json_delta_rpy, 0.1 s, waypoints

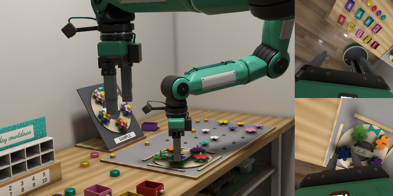R 424 -133 46, 0 0 -100, 12 -99 0, 44. L 467 363 310, 0 0 -100, 0 -100 0, 110. Base. Camera 236 1246 483, 19 -96 -18, -98 -19 -4

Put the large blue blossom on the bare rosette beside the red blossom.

{"right": {"position": {"x": -0.1, "y": -0.1, "z": -10.0}, "rotation": {"roll": -0.1, "pitch": 0.3, "yaw": -0.5}, "grip": 0.37}, "left": {"position": {"x": 0.1, "y": -0.3, "z": 0.1}, "rotation": {"roll": 0.1, "pitch": -0.1, "yaw": 0.0}}, "base": {"forward": 0.3, "left": -0.2, "turn_left": 0.0}}
